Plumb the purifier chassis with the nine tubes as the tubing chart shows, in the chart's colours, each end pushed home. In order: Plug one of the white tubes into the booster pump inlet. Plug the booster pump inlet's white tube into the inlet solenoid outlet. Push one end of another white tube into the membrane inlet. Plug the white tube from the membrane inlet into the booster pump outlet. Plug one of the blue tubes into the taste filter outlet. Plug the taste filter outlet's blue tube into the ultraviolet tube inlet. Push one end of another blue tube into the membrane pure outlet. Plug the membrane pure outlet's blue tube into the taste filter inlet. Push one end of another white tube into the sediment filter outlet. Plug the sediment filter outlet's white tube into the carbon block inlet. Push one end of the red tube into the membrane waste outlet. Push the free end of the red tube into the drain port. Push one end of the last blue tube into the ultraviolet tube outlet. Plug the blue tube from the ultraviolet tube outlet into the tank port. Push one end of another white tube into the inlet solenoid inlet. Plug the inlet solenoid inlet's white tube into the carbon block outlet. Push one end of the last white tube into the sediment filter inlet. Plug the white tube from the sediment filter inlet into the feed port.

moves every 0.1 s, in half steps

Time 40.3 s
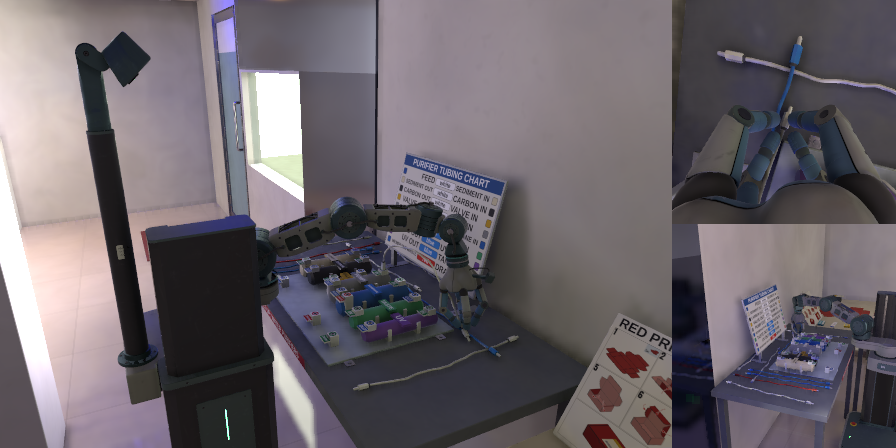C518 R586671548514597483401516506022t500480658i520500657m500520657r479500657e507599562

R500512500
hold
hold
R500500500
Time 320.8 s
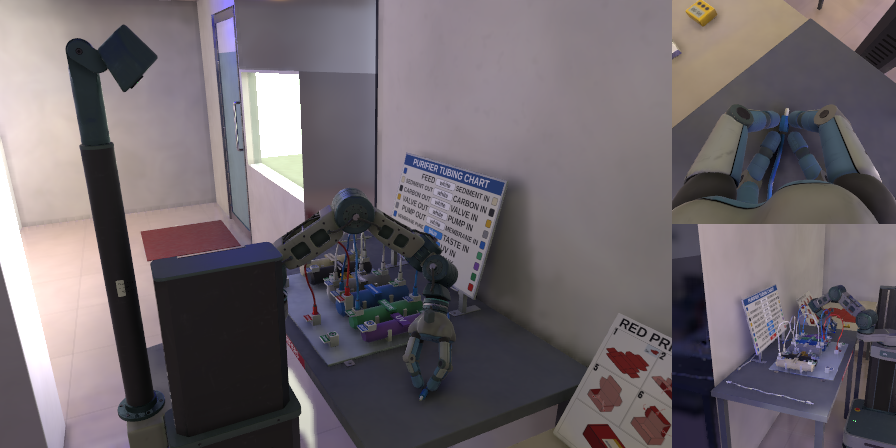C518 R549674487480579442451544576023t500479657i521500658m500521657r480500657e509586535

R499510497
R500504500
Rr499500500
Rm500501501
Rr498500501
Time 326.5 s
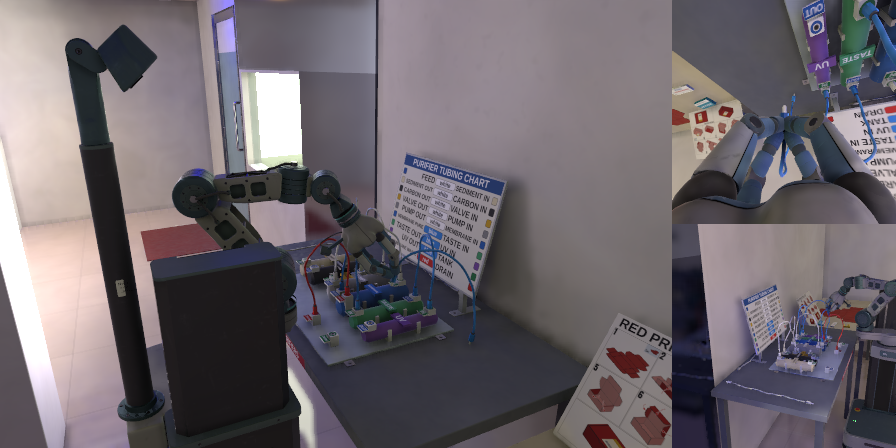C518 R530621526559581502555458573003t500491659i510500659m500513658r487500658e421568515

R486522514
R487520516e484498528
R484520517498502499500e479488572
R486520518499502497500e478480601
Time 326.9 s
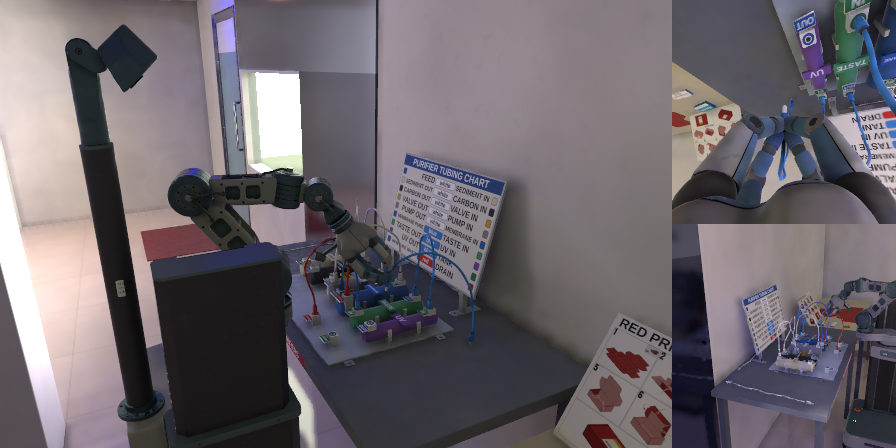C518 R528626529560580501555458572003t500491659i510500659m500513658r487500658e417567522

R485520515e483476599
R484520513501502498500e489476569
R481528516502502496500e489476549
R476544521502502496500e490468539
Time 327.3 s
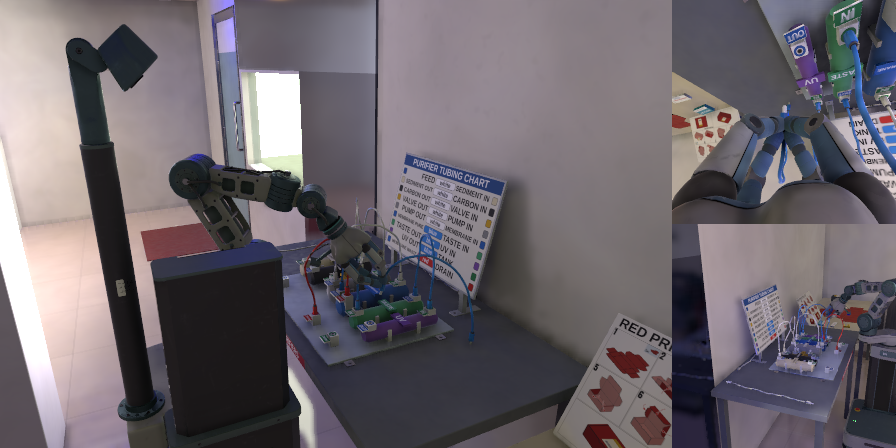C518 R524631533561579500555457571003t500491659i510500659m500513658r487500658e414562538

R470556525500502496500e495464522
R469562524500502496500
R475566520
R482562512499500497500
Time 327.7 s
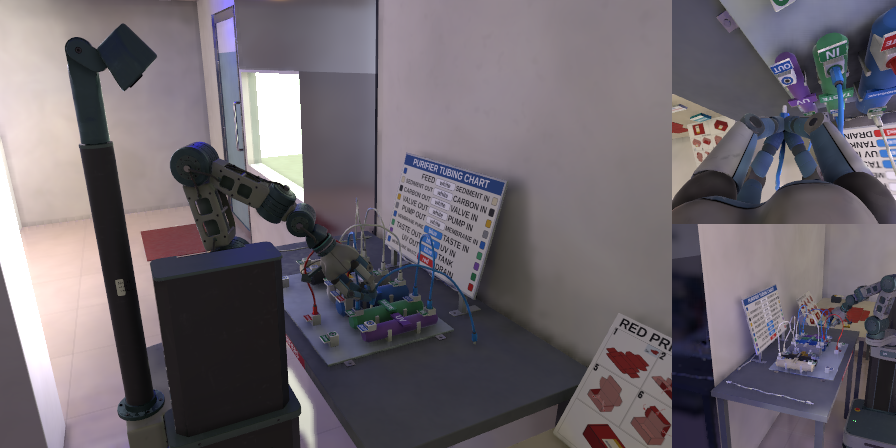C518 R518644538563578500555455571003t500491659i510500659m500513658r487500658e416556541

R491544507
R495524502
R497510501
hold
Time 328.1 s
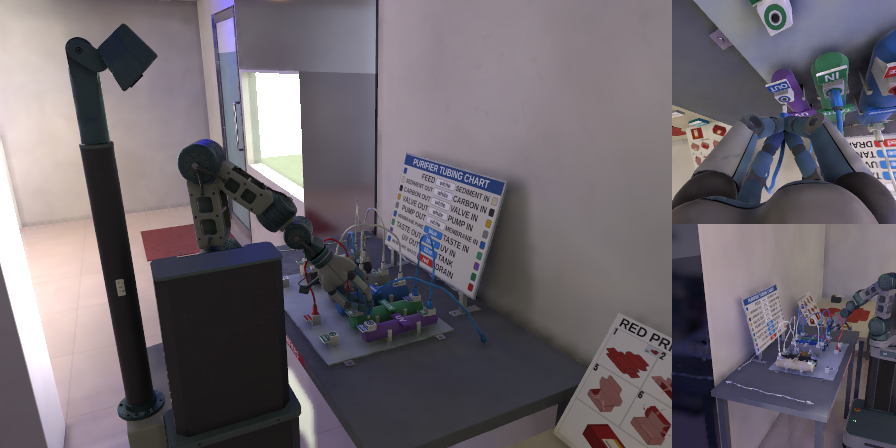C518 R517651539564577500554455571003t500491659i510500659m500513658r487500658e420554540

hold
hold
hold
hold
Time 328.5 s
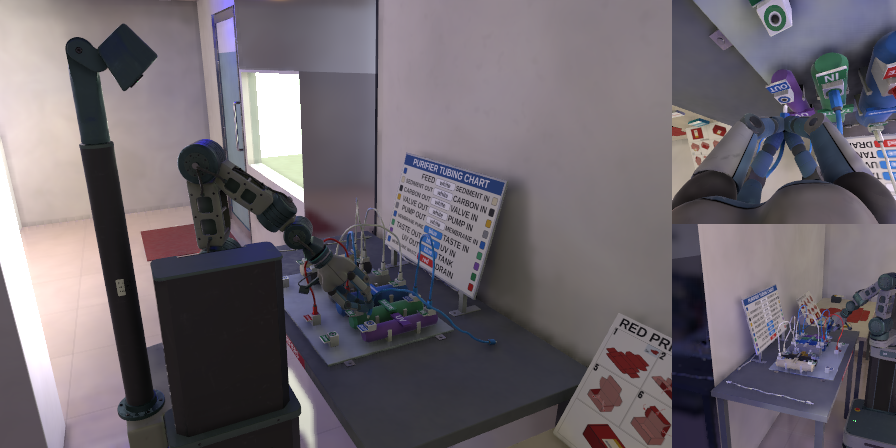C518 R517651539564577500554455571003t500491659i510500659m500513658r487500658e420554540

R500500500
hold
hold
hold
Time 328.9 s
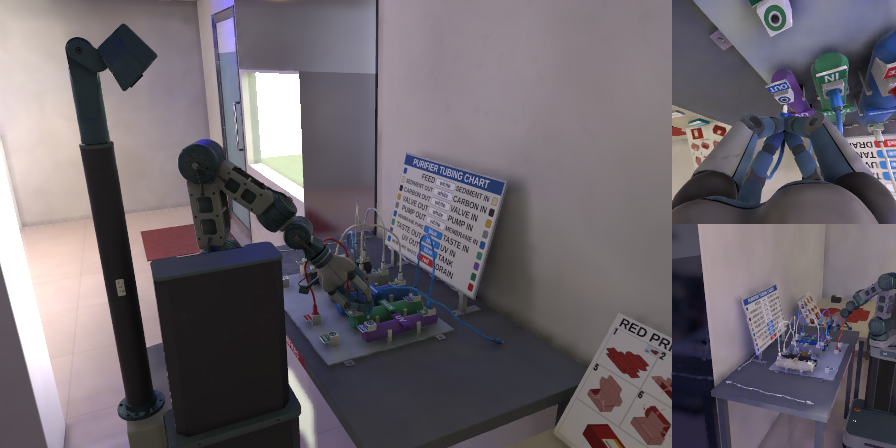C518 R517651539564577500554455571003t500491659i510500659m500513658r487500658e420554540

hold
hold
hold
hold
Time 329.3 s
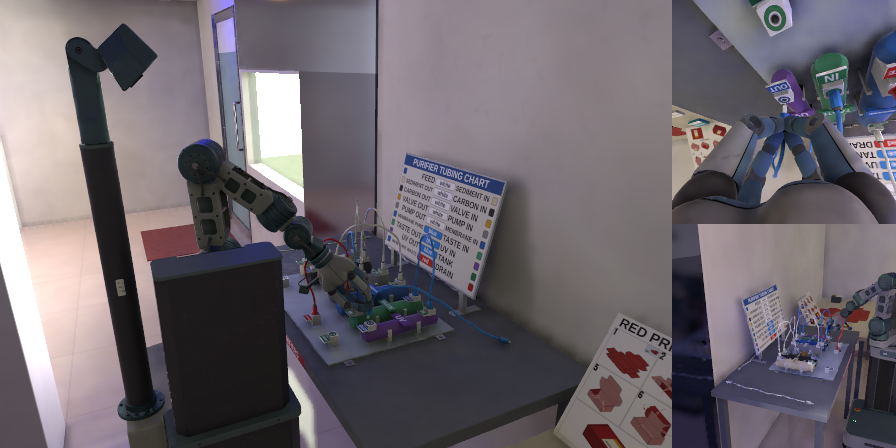C518 R517651539564577500554455571003t500491659i510500659m500513658r487500658e420554540

hold
hold
hold
hold
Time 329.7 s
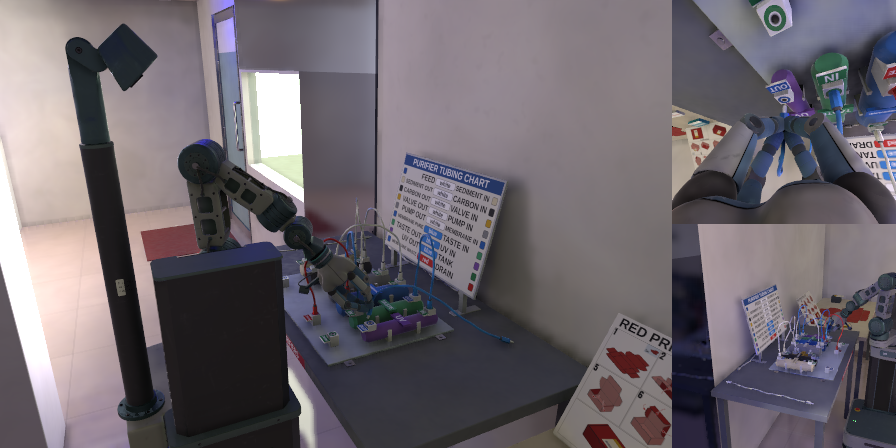C518 R517651539564577500554455571003t500491659i510500659m500513658r486500658e420554540

hold
hold
R500502500499500497500
R500506500499500491500
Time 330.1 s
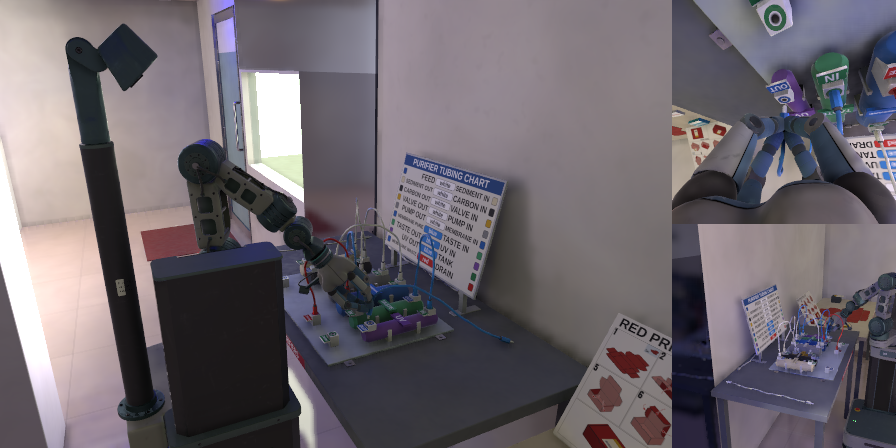C518 R517651539564577500554455571003t500491659i510500659m500513658r486500658e420554540

R500508500500500485500
R497510501500500485500
R498510499498500488500
R500510500499500493500
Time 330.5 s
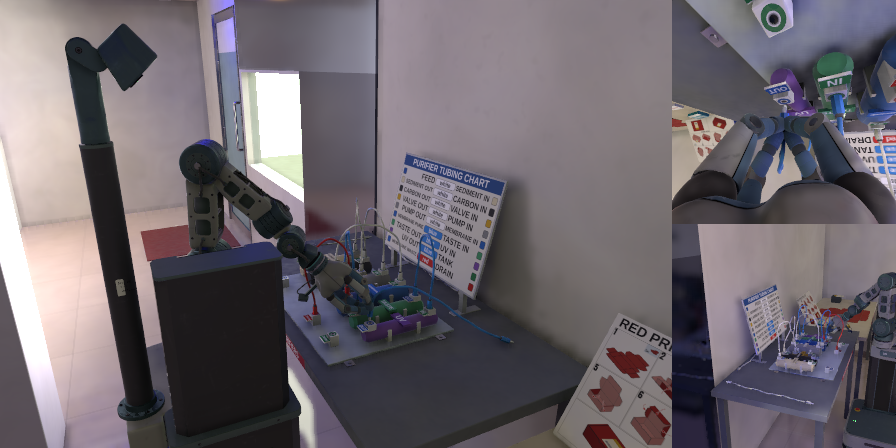C518 R517653539571570500549450571003t500491659i510500659m500513658r487500658e421555539

R500512500
R500512500
R500510500
R498512499
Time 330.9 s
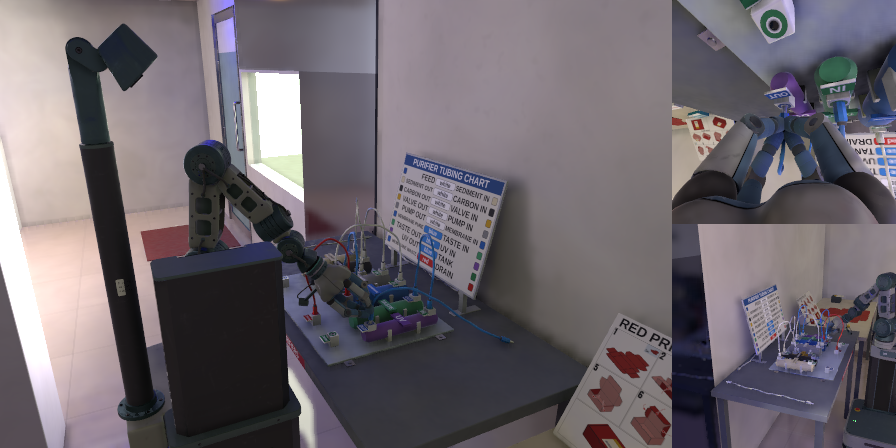C518 R517655539572569499549450571003t500491659i510500659m500513658r486500658e423555539

R498512499
R500514500e508506497
R499514502
R500496500500500500500
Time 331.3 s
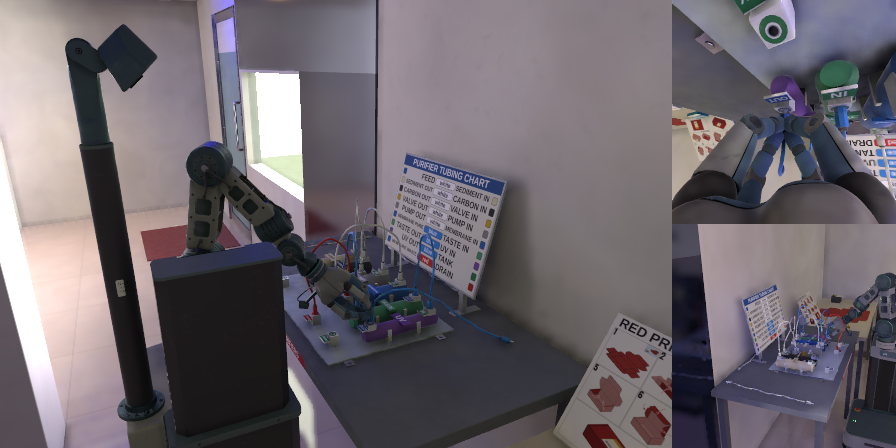C518 R517656539573568500548449571003t500491659i510500659m500513658r486500658e424556538

R500496500
hold
hold
hold
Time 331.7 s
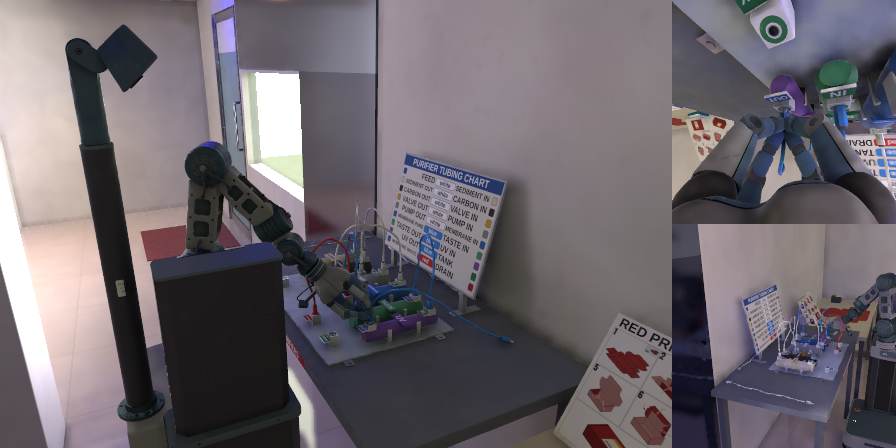C518 R517656539573569499548449571003t500491659i510500659m500513658r487500658e424556538

hold
hold
R500500500
R498506499499500502500
R497512501
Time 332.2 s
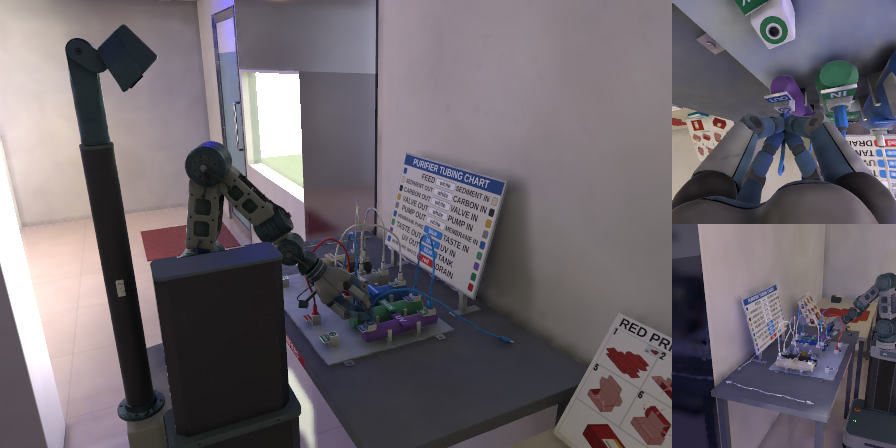C518 R517656539573569499548450572003t500491659i510500659m500513658r486500658e424556538

R497516501
R496520500
R496524500501500503500
R498526499
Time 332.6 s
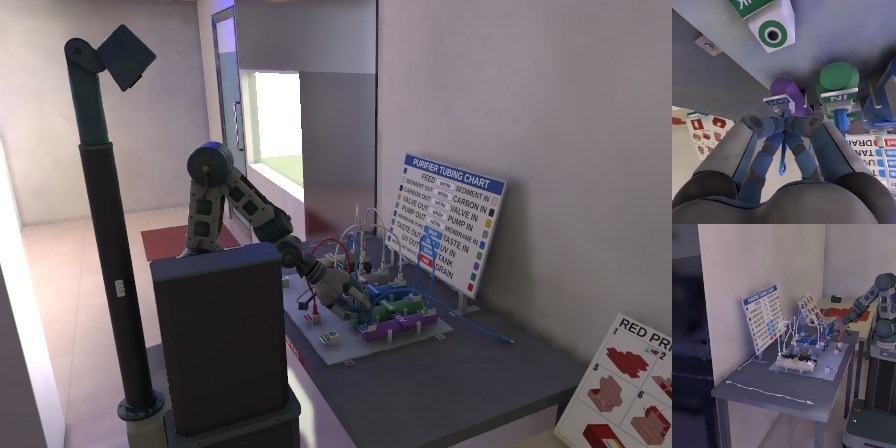C518 R517657539574567500547448571004t500491659i510500659m500513658r486500658e425556538

R498524499
hold
hold
R502498501
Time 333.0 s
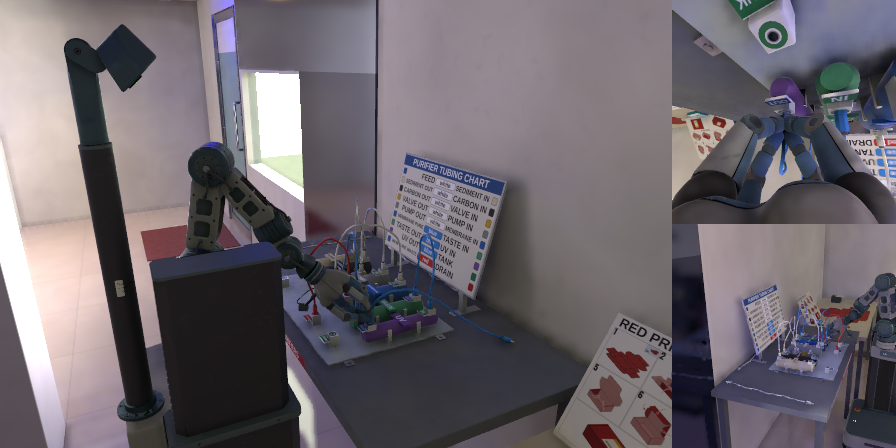C518 R517657539574567500547448571004t500491659i510500659m500514658r486500658e426556538

R502496501t500502497i495500496m500495497r505500497
R503496499t500494499i505500498m500503499r497500499
R501494498t500488499i511500499m500508500r493500500e492502493
R503492499500500506500m500508500r492500500e490502492
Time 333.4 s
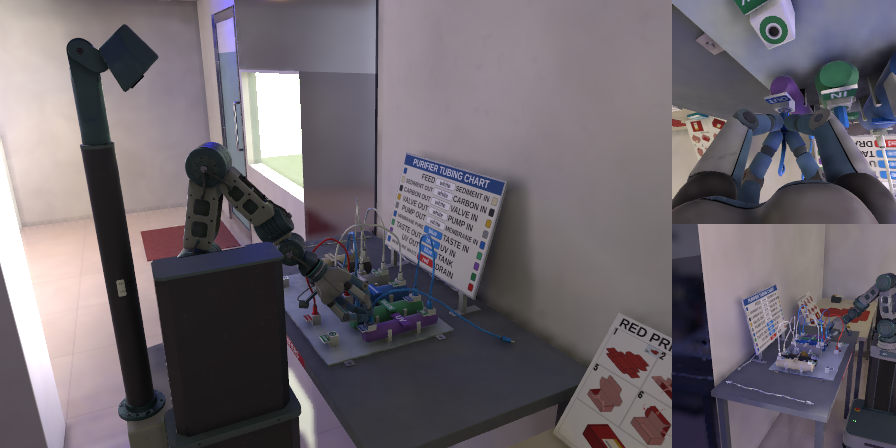C518 R517656539572570500549450571015t500483657i516500657m500517657r483500657e424556538

R502490501501500513500m500508500r492500500e491500496
R506494500501500518500m500504500r496500500
R511496500501502520500m500501500r499500500
R513496501501500518500
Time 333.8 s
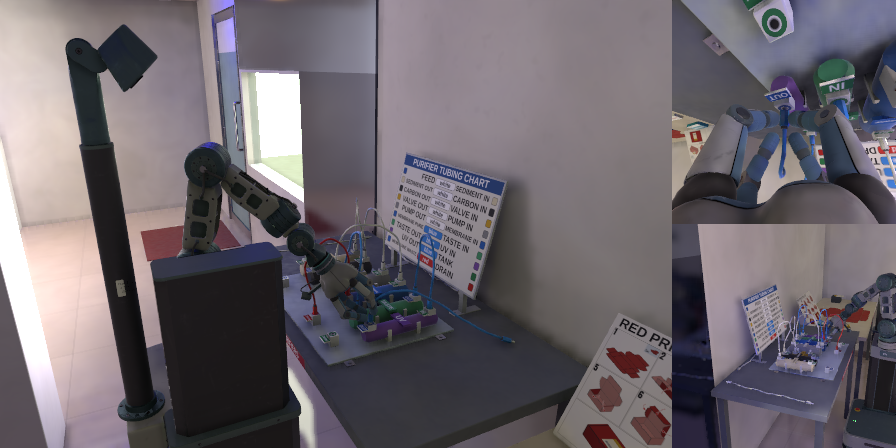C518 R518655539562578500555456571025t500479657i521500658m500522657r478500657e424556538

R514498502500500515500
R510500502501500509500
hold
hold
